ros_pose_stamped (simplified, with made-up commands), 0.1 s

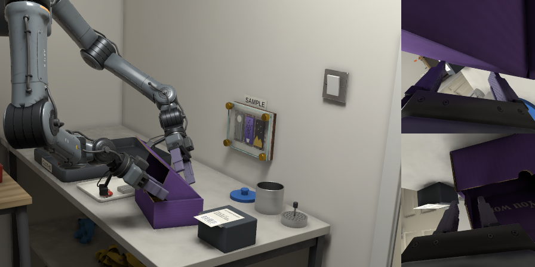R 375 -113 110, 81 6 -58, -6 100 3, 41. L 479 16 111, 7 -75 -66, 51 59 -62, 90. Base. Camera 68 -1558 654, 27 93 -25, 96 -26 5
right_pose: {position: {x: 0.3754, y: -0.1132, z: 0.1101}, orientation: {x: -0.019, y: 0.890, z: 0.025, w: 0.455}}
right_gripper: {position: 0.0409}
left_pose: {position: {x: 0.4786, y: 0.0164, z: 0.1109}, orientation: {x: 0.229, y: 0.881, z: -0.389, w: 0.138}}
left_gripper: {position: 0.0897}
base: {forward: 0.0000, left: 0.0000, turn_left: 0.000}

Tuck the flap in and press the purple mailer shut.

right_pose: {position: {x: 0.3483, y: -0.1063, z: 0.1387}, orientation: {x: -0.021, y: 0.897, z: 0.022, w: 0.442}}
right_gripper: {position: 0.0601}
left_pose: {position: {x: 0.4774, y: 0.0162, z: 0.1101}, orientation: {x: 0.230, y: 0.882, z: -0.389, w: 0.138}}
base: {forward: 0.0000, left: -0.0001, turn_left: 0.000}
